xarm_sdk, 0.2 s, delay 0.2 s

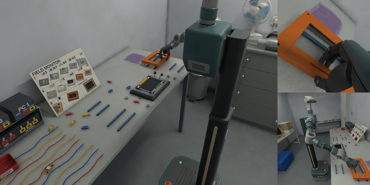R 512 -552 852, 4 1 -100, 100 0 4, 26, tips 16 27 124, 23 68 126, 6 68 125, -11 42 56, -22 42 51. Base. Camera -233 1048 1715, 44 -70 -57, -85 -52 -2
arm.set_servo_cartesian([512.4, -552.4, 852.1, 177.9, -0.3, 89.8])
arm.set_gripper_position(232)
arm.move_thumb(16.1, 27.1, 124.1)
arm.move_index(23.4, 68.5, 125.5)
arm.move_middle(5.7, 68.2, 125.2)
arm.move_ring(-10.5, 42.4, 56.1)
arm.move_little(-22.0, 41.6, 51.0)
base.move(0.0, 0.0, 0.0)

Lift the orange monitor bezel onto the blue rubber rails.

arm.set_servo_cartesian([512.4, -552.5, 849.4, 177.3, 0.0, 89.8])
arm.set_gripper_position(103)
arm.move_thumb(18.8, 53.3, 115.0)
arm.move_index(21.5, 53.5, 121.2)
arm.move_middle(5.3, 54.5, 119.9)
arm.move_ring(-10.8, 42.6, 56.0)
arm.move_little(-21.2, 40.7, 51.6)
base.move(-0.1, -0.1, 0.0)
